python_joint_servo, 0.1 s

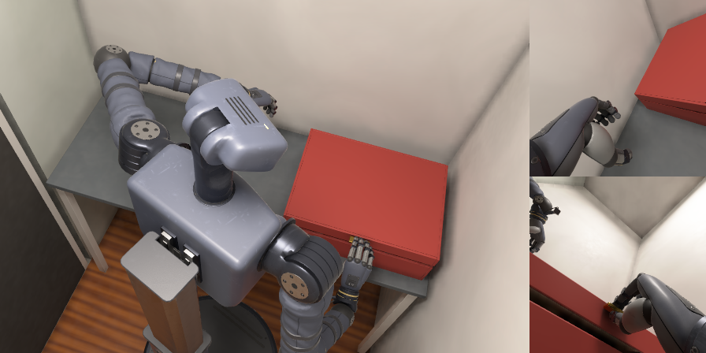R joints -14 12 -1 65 -8 78 21, 416 -230 152, 93 37 -2, 2 1 100, 3, tips 14 35 124, 18 52 126, 5 54 125, -13 53 122, -28 50 110. L joints 74 63 -95 119 37 -50 61, 520 222 273, 9 -2 -100, -97 24 -9, 58, tips 15 -10 125, 21 -83 125, 4 -83 125, -13 -84 122, -28 -85 109. Torso joints 878. Base. Camera -324 -343 1484, 47 29 -83, 61 -79 7
right.servo_j([-0.249, 0.205, -0.019, 1.140, -0.133, 1.366, 0.364])
right.gripper.move(0.003)
right.move_thumb(0.014, 0.035, 0.124)
right.move_index(0.018, 0.052, 0.126)
right.move_middle(0.005, 0.054, 0.125)
right.move_ring(-0.013, 0.053, 0.122)
right.move_little(-0.028, 0.050, 0.110)
left.servo_j([1.299, 1.104, -1.658, 2.075, 0.654, -0.878, 1.069])
left.gripper.move(0.058)
left.move_thumb(0.015, -0.010, 0.125)
left.move_index(0.021, -0.083, 0.125)
left.move_middle(0.004, -0.083, 0.125)
left.move_ring(-0.013, -0.084, 0.122)
left.move_little(-0.028, -0.085, 0.109)
torso.move(0.878)
base.move(0.000, 0.000, 0.000)

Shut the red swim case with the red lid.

right.servo_j([-0.244, 0.204, -0.022, 1.130, -0.134, 1.364, 0.365])
right.gripper.move(0.000)
right.move_thumb(0.019, 0.057, 0.115)
right.move_index(0.020, 0.035, 0.119)
right.move_middle(0.004, 0.050, 0.124)
right.move_ring(-0.012, 0.049, 0.121)
right.move_little(-0.028, 0.049, 0.110)
left.servo_j([1.300, 1.103, -1.658, 2.072, 0.657, -0.877, 1.067])
left.move_index(0.021, -0.084, 0.126)
left.move_little(-0.028, -0.084, 0.109)
